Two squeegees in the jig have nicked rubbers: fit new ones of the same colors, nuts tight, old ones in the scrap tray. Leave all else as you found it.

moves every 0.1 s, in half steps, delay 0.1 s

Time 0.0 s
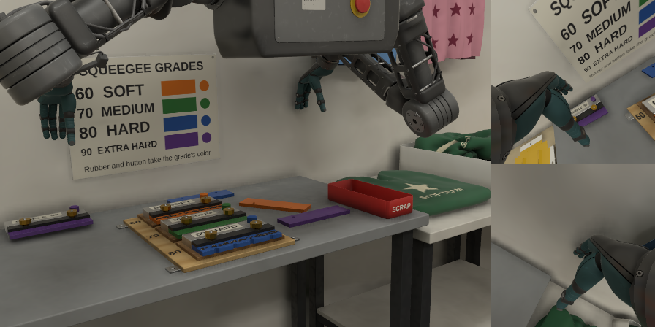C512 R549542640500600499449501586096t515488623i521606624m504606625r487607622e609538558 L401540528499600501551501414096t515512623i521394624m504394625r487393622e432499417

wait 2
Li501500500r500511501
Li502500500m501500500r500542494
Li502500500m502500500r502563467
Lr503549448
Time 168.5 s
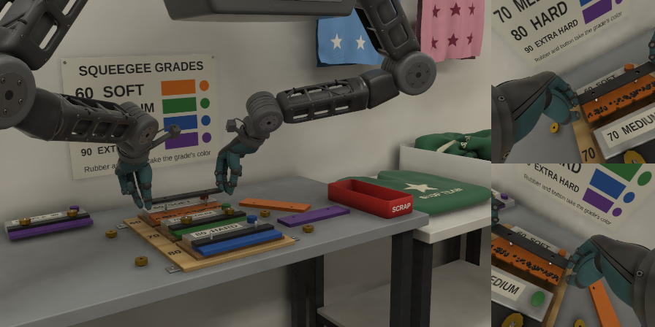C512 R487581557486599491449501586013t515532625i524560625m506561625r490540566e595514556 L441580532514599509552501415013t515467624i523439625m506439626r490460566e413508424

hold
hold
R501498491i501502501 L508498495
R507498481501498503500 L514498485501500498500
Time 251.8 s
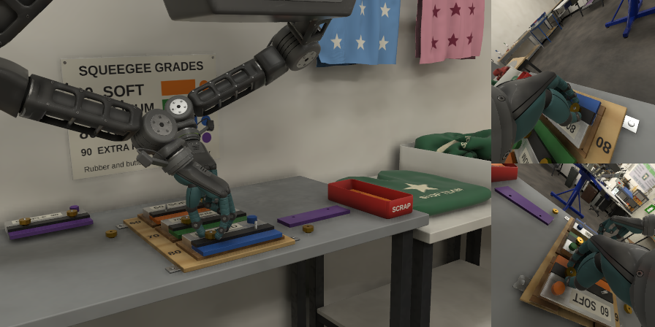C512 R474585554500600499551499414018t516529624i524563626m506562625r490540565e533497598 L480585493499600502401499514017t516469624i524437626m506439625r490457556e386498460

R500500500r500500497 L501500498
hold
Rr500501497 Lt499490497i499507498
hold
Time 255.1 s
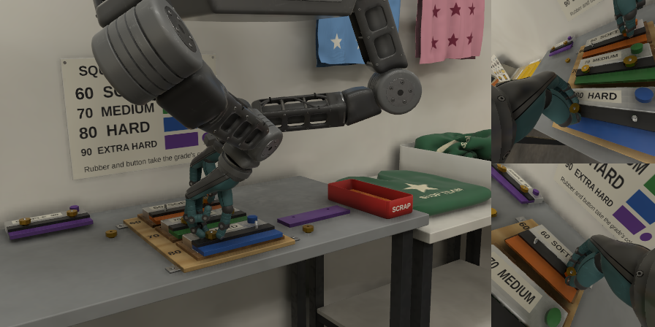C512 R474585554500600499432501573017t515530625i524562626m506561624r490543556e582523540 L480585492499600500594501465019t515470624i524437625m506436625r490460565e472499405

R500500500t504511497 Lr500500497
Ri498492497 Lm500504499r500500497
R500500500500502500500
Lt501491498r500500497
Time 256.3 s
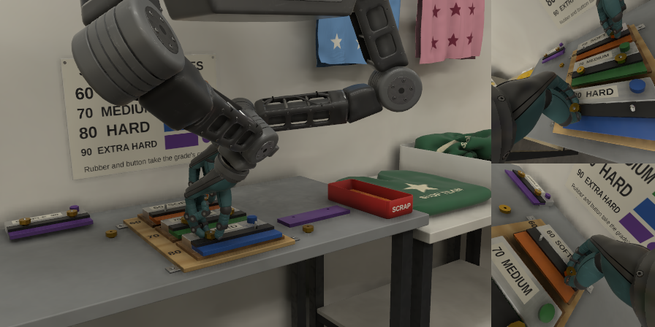C512 R474585554500600500421500562018t517530625i524563626m506561625r490543556e584522545 L479585492499600500587501451016t516469624i524438625m506437625r490458556e467499403

R499500502498388499500t499495500i500504500m500505500 L499498502501612498500
R500500500497392501500t499495500i500506499m500507500r500498504 L500498500500608500500m500508497
R500500500497398501500i500504500r500497506 L500498500500602500500e360494528
R500500504497404501500m500502501r500497507 L501498503498598499500
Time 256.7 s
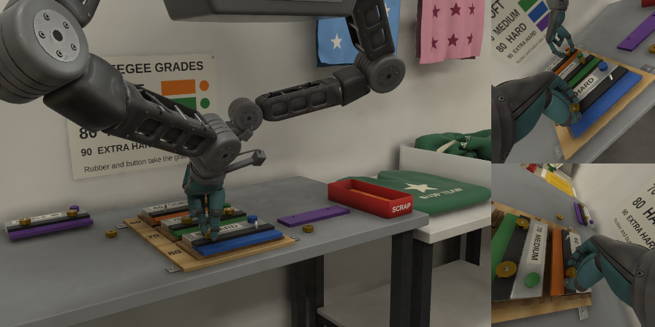C512 R474585553501600501401501484029t515525625i524569625m506568625r490542558e583512575 L480585492498600500524501403016t516469624i524438625m506437625r490457556e439498401

R498498503498406499500r500499506 L499498502499594497500
R502500501498410499500 L502498501499590497500
R500498500498414499500 L502498501499586497500
R500500500498418499500t500501500r500500501 L501498503499582497500t498483495
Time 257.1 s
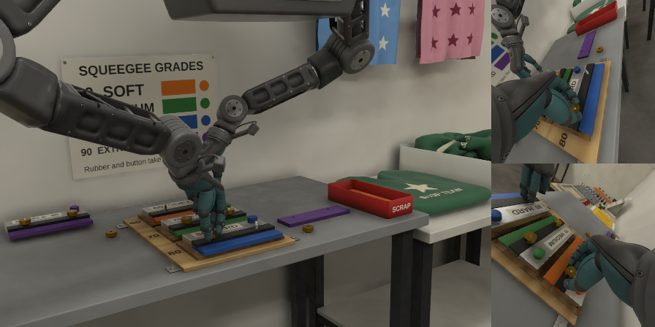C512 R474585554500600501430501429031t515524625i524570626m506569626r490540565e569500595 L480585493498600501461500408016t518469624i524438625m506438625r490457556e414497411

R497500498498418499500 L502498501499580497500
R498500496498418499500 L502498501498580499500e430502589
R499500497498418499500 L502498501498582499500t496482494
R500500500500416500500 L504498500498584499500
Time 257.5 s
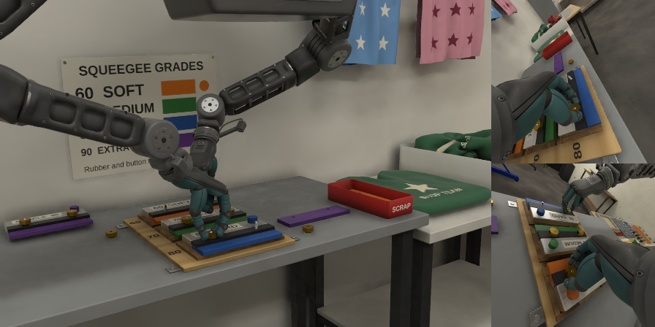C512 R474585554501600500478500402030t515524625i524570626m506569626r490540566e555498599 L480585493499600501418499442016t519469624i524438625m506438625r490457556e398497427

R500500500500412500500 L502500501499588497500
R498498499500414500500t499505500i500493500m500494500 L502500501498588499500
R497500501500424500500 L502498501498580499500t493483494m500506498
R499500502500440500500t499505500i500493499m500494499 L503498499498564499500
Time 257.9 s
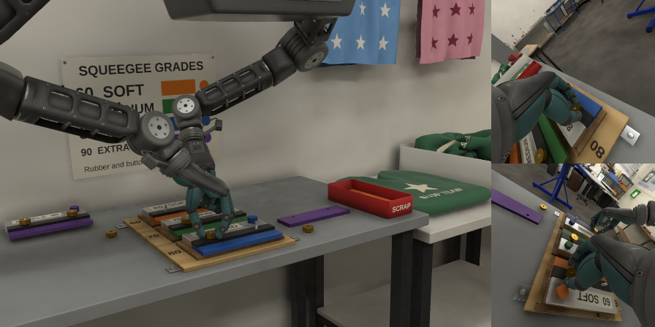C512 R474585554500600500536500407023t516528625i524566626m506566626r490540566e540498598 L480585493499600501400499497015t518468624i524437625m506440624r490457556e388498448

R501500498500466500500t500501499i500497499m500498499 L504498498498536499500
Rt500506498i499496499m500496498r500500499 Li498511497
Rt500511497i499495499m500494498r500500497
Rt501513496i499494498
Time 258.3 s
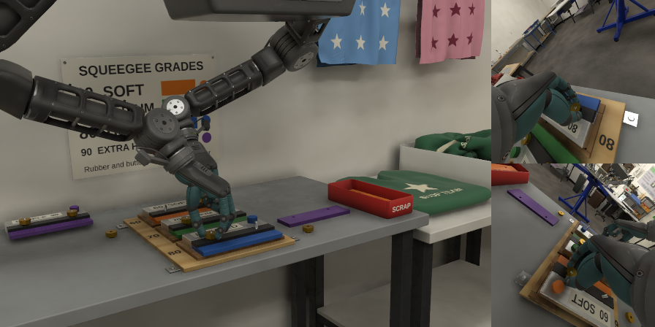C512 R474585554500600500555500416018t516530624i524562625m506563625r490540565e532498597 L480584493500600501402499519015t518468624i524437625m506441624r490457556e387499459

Ri499494498m500493498r500500497
Rr500500497
R501500498t500512497 Lt493484494m501503498
Rr500501497
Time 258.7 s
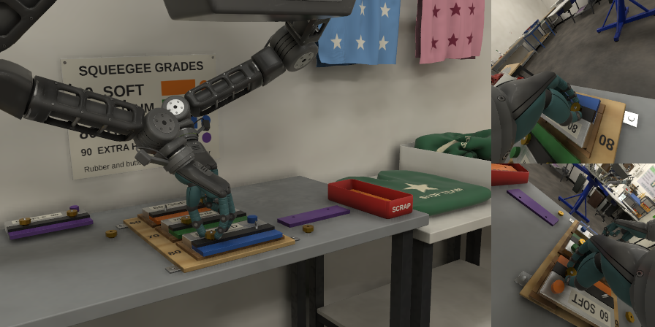C512 R474585554500600500555500416017t516531624i524561625m507563626r490540561e532498597 L480584493500600501402500519015t518468624i524437625m506440624r490457556e387499459

R502500497
Rr500501497
hold
hold
R501500498500518500500r500501499 L502500497500482500500t495489497i498508498m500502499
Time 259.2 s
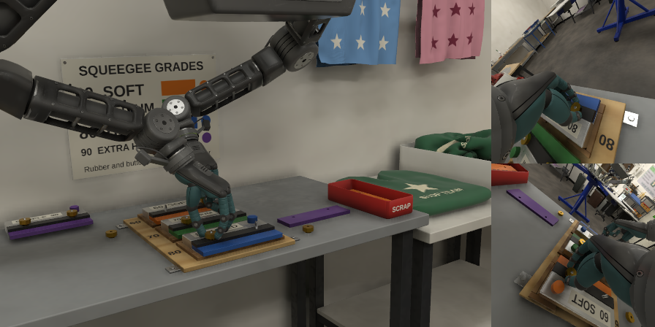C512 R474585554500600500554500416017t516530624i524561625m507563625r490541557e533498597 L480584493500600501402500519015t517468624i524437626m506440624r490457556e387499459

R501500498500542500500 L502500497500460500500t499497500i500502500m500501500
R501500498500570500500e562502514 L504500498500430500500t500501500i500498500m500498500
R501500498500588500500 L503500499500412500500t501503500i500496500m500496500
R501500498500592500500 L501500498500408500500t501505500i500494500m500493500r500500501
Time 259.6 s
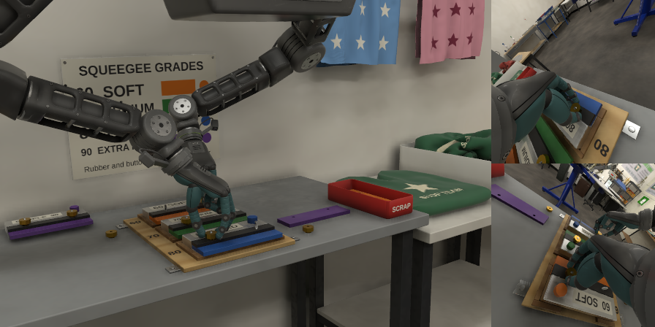C512 R474585554500600500531500405017t515530624i524561625m507563626r490542556e539498598 L480584493499600500400499494018t516470625i525436626m506439625r490457556e388498450

R500500500500586500500 L501498498502414501500t500505500i500496500m500494501r500501505
R500500500500580500500t502515496m499492497r500501499 L500500500502418501500m500496501
R500500500500578500500t503516495i499494498m499491496 L497500501502418501500t499501500i499500500r500501505
R500500500500578500500e564498494 L497500501502418501500t499500500m501499500r500501505
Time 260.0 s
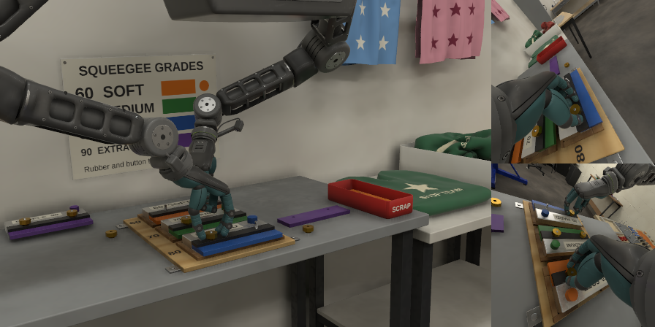C512 R474585554501600500472500404017t514530624i524561625m507563626r490543556e555499599 L481585493499600500421499439030t516476625i524431626m506432625r490458560e397498428

R501500498499582502500t504517495i499493498e572510478 L497498501502416501500r500501505
R500500500499586502500m500491496e580528457 L497500501502412501500m500499500
R501500498500590500500t504518494 L497500501503408502500
R500500500500592500500m500490496 L498500499502406504500
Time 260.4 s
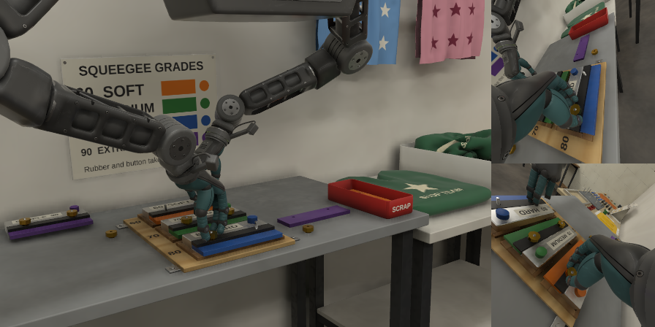C512 R474585554500600500425500434016t514531624i524561625m506563625r490543555e569501594 L480585493500600500466500406030t516476625i524431626m506431625r490460566e415498410

R500500500500588500500 L498500499501410503500t499494500i500506500m500505500
R501500503500574500500 L498500499501424503500
R501500503501554498500t507516495 L496500500501446503500t500494500i500507500m500505500
R500500504503528499500 L496498500502472501500t500499499i500502499m500501499
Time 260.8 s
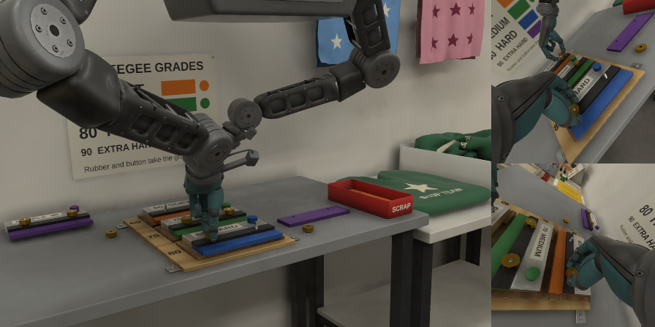C512 R474585553500600499401500486015t511532624i525560625m507564626r490543555e582510579 L480585492500600500525500403022t515472625i524435626m506435625r490460566e441496399

Rt509515496 L496500502t501493498i500504499m500502499r500500499
Lt502486496i499507498m500505498r500500497
R499500502500502500500 Lt502482494i498509497m500507497
Rt509515495i498494498m499491496 Lr500500497
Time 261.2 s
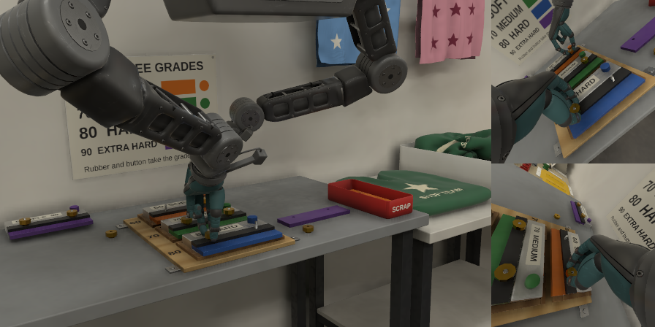C512 R474585554500600500400500498015t512531624i525560625m507563626r490543555e584512574 L479585492499600501537501407018t515470624i524438626m506437624r490459565e446496398

Rt510514496i498495498 Lt502487497i499508498m500505499r500500497
Rt509512497i498496499m499492497 L499498502500502500500t502488497i499507498m500504499
Rt503505499i499498500m500497499 L499498502500518500500r500500497
Rt499499500i500501500m501501500 L501500503500540500500
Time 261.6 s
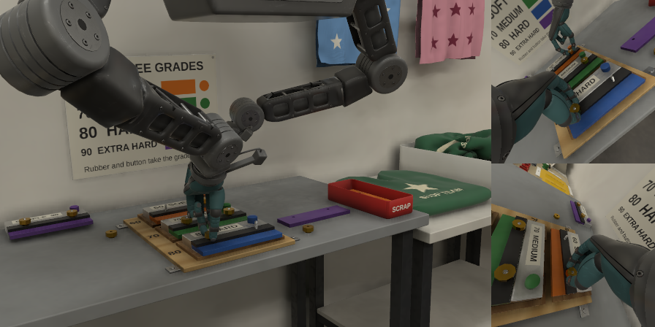C512 R474585554500600500400500498016t513531624i524560625m506563625r490543555e584512574 L479585492499600501536501407017t514470624i524438626m506438625r490459561e446496398

R499494502500508500500t499497500i500502500m501503500 L501500503500572500500r500499497e390506527
R499486502500518500500t500496500i500505500m500505500 L503500502500598500500t501486496i499508497
R500476500500522500500t501494500i500507500m500506500r500498504 L502500501500604500500t500484495i499509497m500504498r500499498
R503472499501522498500t502496500i499506500m500503500r500497506 L502500501498598499500t497483494m500505498r500499499
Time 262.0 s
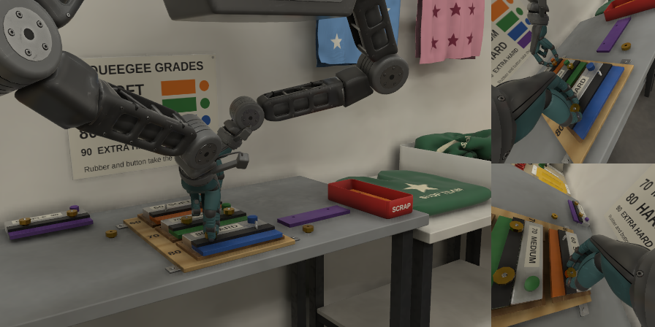C512 R474584554500600500400500504022t512528624i525564625m507567626r490543555e584513572 L479585493499600501493500400016t518470624i523438625m506439624r490459557e427497403

R511472497501518498500t502498500m500501500r500497507 L500500500498588499500t495483494m500507497e389502580
R523480486500510500500t502500500r500499506 L496498502501576498500t494484495r499499499
R548492471 L498498503501560498500t492485495
R575500457r500500502 L499500502500534500500
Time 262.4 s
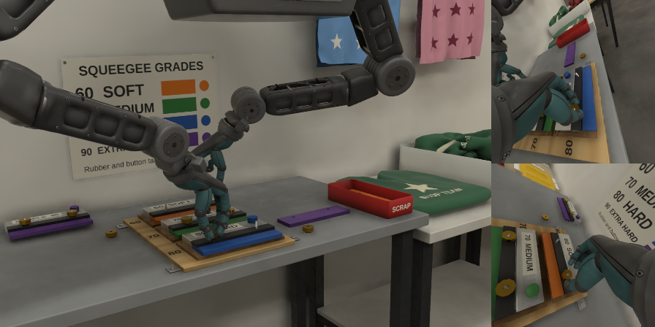C512 R476579553501600500401501516031t514524624i524569626m507570626r490540563e588514568 L480585493499600501437500422013t522467623i524440625m506438624r490457556e405498418

R593500446r500500501 L499500502t487487495
R602500440 L496500502500502500500
R602500440 Lt488487495i500503499m500509496
R601500442 L493500508
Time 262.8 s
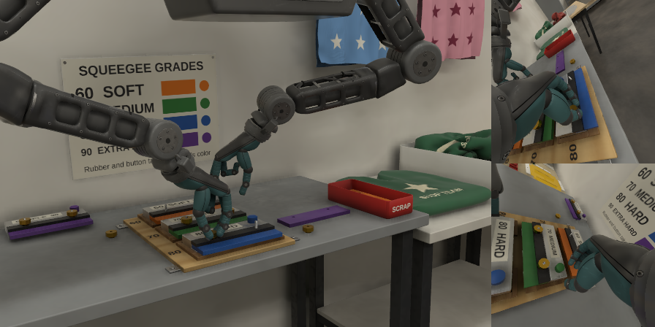C512 R491579544501600500401501516031t515524624i524570626m507570626r490540565e602506563 L481585492499600501426500433011t521466623i523443624m506437624r489457556e401498423

R601500442
R601500442
R600500443e550436486 Li500501500
R597500444e543438491
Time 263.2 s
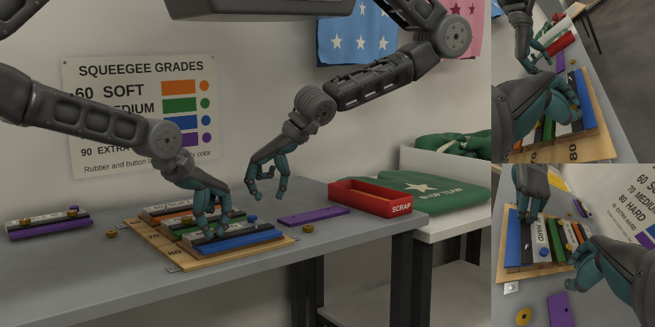C512 R514578530500600500401500516031t515524624i524570626m507570626r490540565e615493558 L481584492500600501426500433010t520466623i524443624m506437624r489457556e401497423

R583502452e532448494
R558502465
R532500482
R512500496
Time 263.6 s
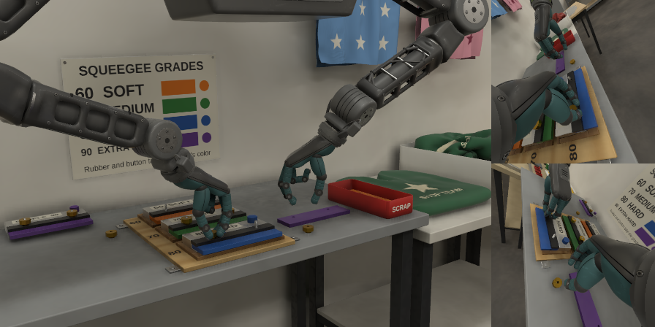C512 R531578520500600500401500516031t515524624i524570626m507570626r490540565e622483556 L481584492500600500426500433011t520465623i524443624m506437625r489457556e401497423

R502500501
hold
hold
Li500501500m500511495
hold
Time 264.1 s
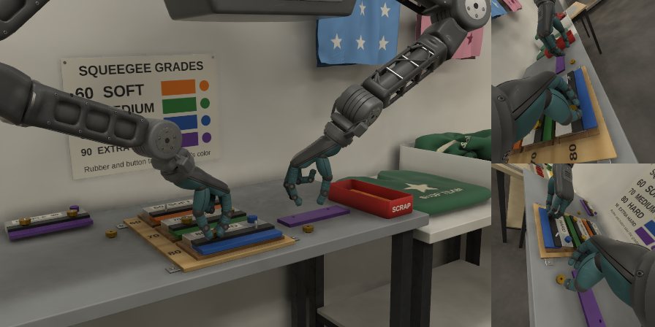C512 R533578519501600500401501516031t515524624i524570626m507570626r490540565e623482556 L481584492500600501426500433011t520465623i524443624m507437624r489457556e401497423

R498500503
R496500507
hold
hold
hold
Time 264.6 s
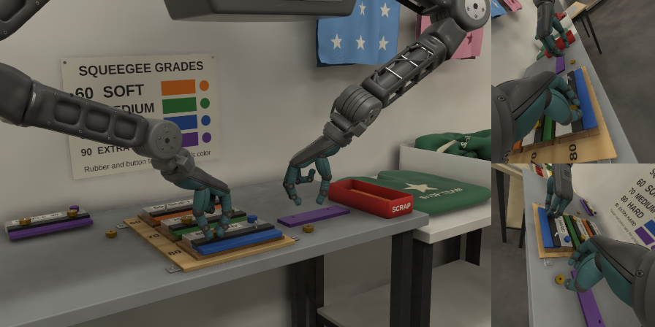C512 R532578520501600500401501516031t515524624i524570626m507570626r490540565e623482556 L481584492500600501426500433011t520465623i524443624m507437624r489457556e401497423

R496500502500510500500t500498500i500502500m500502500 Lt492491497i499500500m499509497
R496502502500526500500 Lt496496499i499500500m500503499
R497504501500554500500 L493494508t500501500i500499500m500499500
R500508500500576500500 L493484508t499503500i501497500m500497500
R500518500500576500500 L494472506t498505500i501495500m500495500
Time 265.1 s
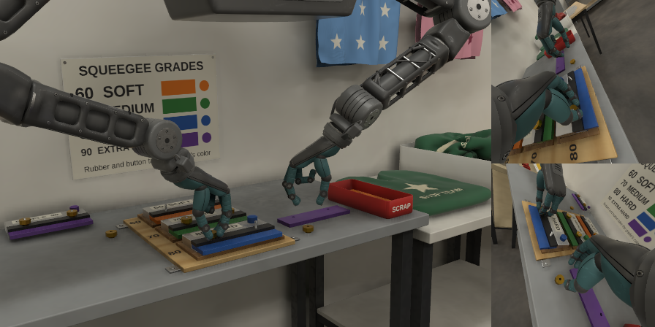C512 R532579520501600500406501533034t515522624i524571626m507572626r490540565e624483551 L481584492500600501426500433013t522466624i523442625m507436625r489457556e400497423

R500526500502560501500 L491466507500496500500t497501500m500499500r500501502
R500522500503536499500 L477474514500486500500t497507500i500491500m500495500r500501505
R500510500e494512482 L458486524500474500500t497507501i500492501r501501505
L431496538500458500500t497506501i499494501r501501506
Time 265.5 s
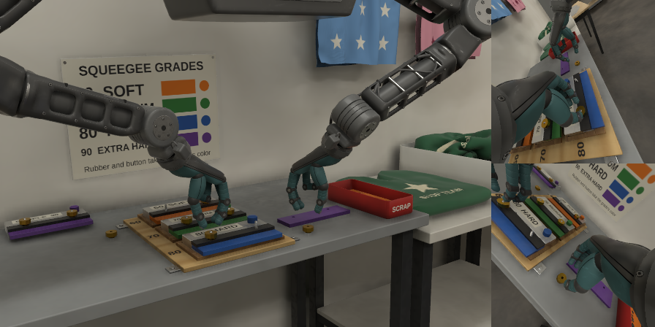C512 R532583520500600500428500569034t515522624i524571626m507572626r490540565e623488534 L478578494499600501428500430022t519471624i524435625m507432625r489458558e399495422

L410500549500444500500t498503500m499499500r500501505
L397500555500436500500i500499500r500501504
L394502555500436500500t499501500i500499500
L393500557502436501500
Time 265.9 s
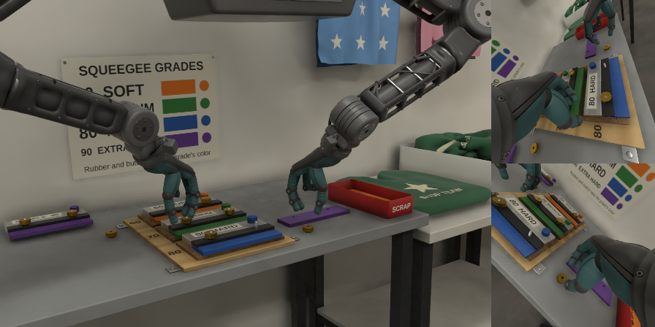C512 R532583520500600500428500570034t515522624i524571626m507572626r490540565e622489535 L465578501500600501451500413033t516477624i524429626m507429625r490459564e399490418

L394500555501434503500r500500501
L394500555499434502500
L394504555500436500500
L404512552502442501500
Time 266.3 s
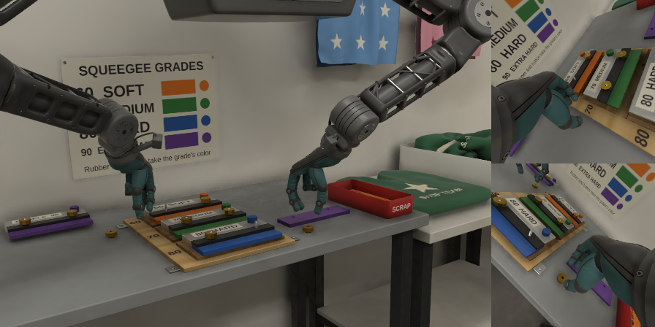C512 R532583520501600500428500570034t515522624i524571626m507572626r490540565e622489535 L441578513500600500500500400034t515478624i524429626m506429625r490460566e402492416

L420522540501450503500
L449522527499466502500
L474518517500482500500
L491510507
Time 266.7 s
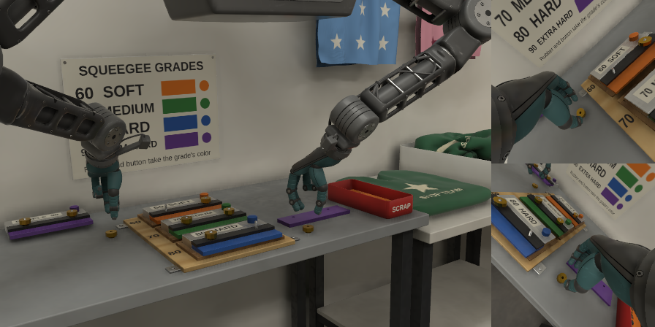C512 R532583520501600500428500570034t515522624i524571626m507572626r490540565e622489535 L424581522500600500534501406034t515478624i524429626m506429625r490460566e407499417

hold
hold
hold
hold
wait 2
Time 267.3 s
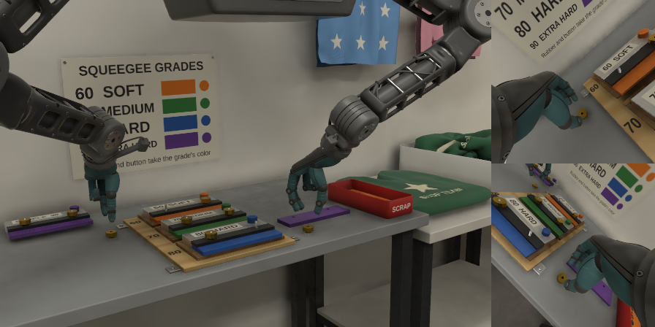C512 R532583520501600500428500570034t515522624i524571626m507572626r490540565e622489535 L423582523500600501536501407034t515478624i524429626m506429625r490460566e408500418

hold
R501500498
R502500497
hold
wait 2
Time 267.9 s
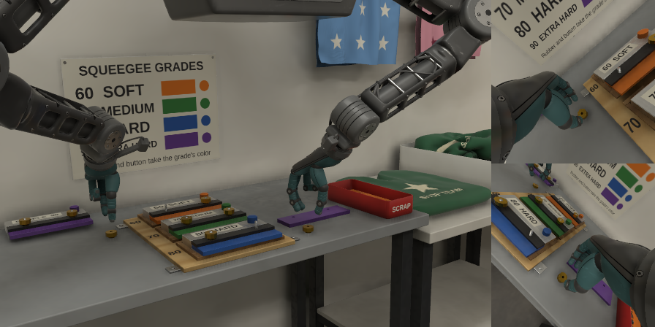C512 R532583520501600500428500570034t515522624i524571626m507572626r490540565e622488534 L423582523500600501536501407034t515478624i524429626m506429625r490460566e408500418

R500502500 L497504501
R500508500 L497508501
R498522499 L496522502
R498536499t500506500i500494500m500493500 L498536503t500494500i500505500m500505501
R500546500t500510500m500489500 L499544502t500490500m500510501
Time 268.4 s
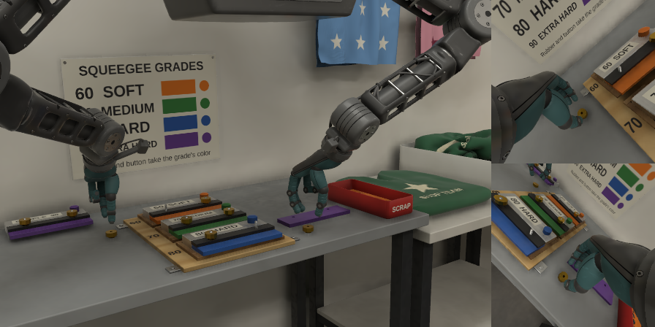C512 R532585520501600500428500570034t515522624i524571626m507572626r490540565e622489534 L423584523500600501536501407034t515478624i524429626m506429625r490460566e409501418

R500544500t500505500i500494500m500494500 L500542500t500495500i500506500m500505500
R500530500t500504500i500494500m500495500 L500530500t500496500i500506500m500505500
R500516500t500499500i500499500m500498500 L500516500t499500500i500501500m500502500
Rt501506498i499498499m499496498 L500506500t500494499i500502499m500504499r500500499
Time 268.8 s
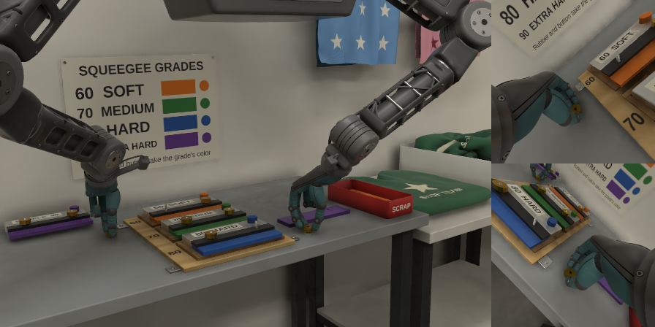C512 R532593519501600500428500570020t515529624i524564626m507563626r490540565e620493532 L422592523500600501536501407020t515471625i524435626m506436626r490460566e412504420

Rt501509498i499497499m499495498r500500497 Lt501490497i499502499m500504498r500500497
Rt501511497i499495498m500495498 Lt501488497i499505499m500506498
Rt501511497i500494498m500494498r500500497 Lt501488497i499506499r500500497
Rt501512497r500500497 Lm500507498r500500497
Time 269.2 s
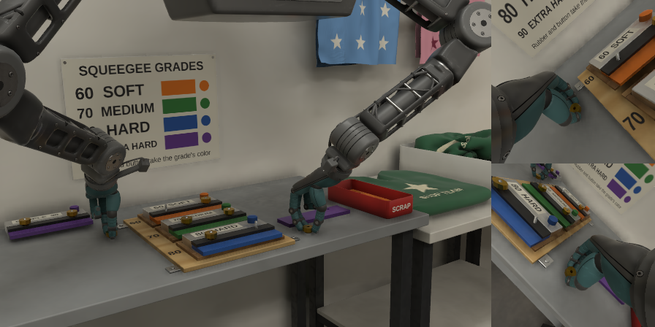C512 R532594519500600500428500570017t515530624i523564625m506561625r490540563e619493532 L422592523500600501536501407017t515469624i523436625m506438625r490460564e412504420

Rt501511497 L500500500r500500497
R500496500r500501497 L500496500i499506498r500500497
R500486500r500501497 L500486500e488492500
R500458500 L500458500i499505498r500499497e477480496
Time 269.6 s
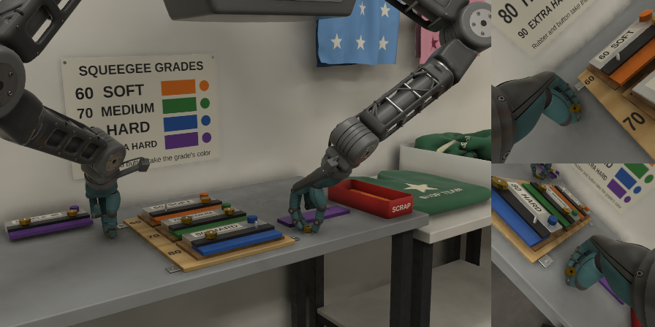C512 R532593520501600500428500570017t515531624i524563625m506561625r490540560e619493532 L422592523500600501536501407017t515469624i523437626m506438626r490460560e412504420

R500432500r500501498 L499432502
R498426499500498500500 L502426501
R493438496500494500500 L509438505500504500500r500499499
R472462485500478500500t501513496i498494498m500494497r500501499 L528462519500512500500t502486496i500506499m499507497
